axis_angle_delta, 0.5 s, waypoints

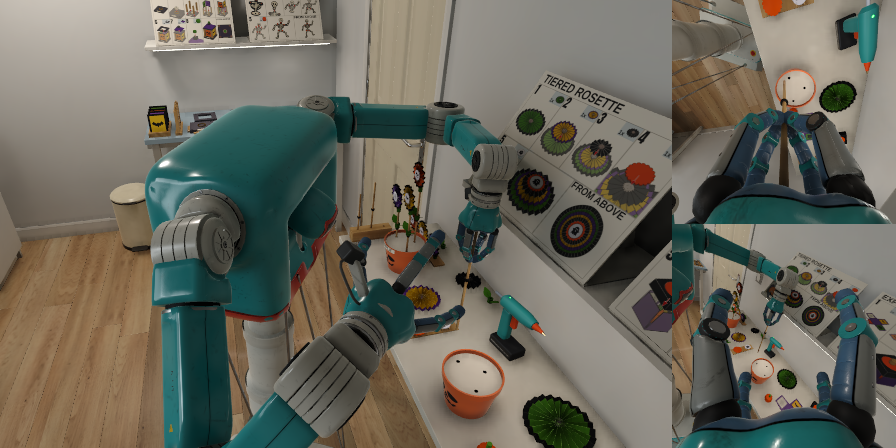R 351 -295 577, 26 96 -7, 89 -26 -37, 126, tips 0 -73 123, 72 0 123, 0 72 123, -72 0 123. L 448 88 369, -4 -7 -100, 45 89 -8, 1, tips 0 7 123, 7 0 123, 0 -7 123, -7 0 123. Base. Camera 386 -785 953, -23 82 -52, 96 27 1

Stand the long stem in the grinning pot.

right position: 0.0 0.0 0.0; rotation: 0.42 -0.64 0.64 0.1
left position: 6.9 -5.6 -6.5; rotation: 0.96 0.06 -0.26 11.9; gripper: 0.0; thumb: 0.0 -0.8 -0.4; index: -1.3 0.1 -0.8; middle: 0.0 1.4 -0.9; ring: 1.4 0.1 -0.8
base: 0.0 0.0 0.0
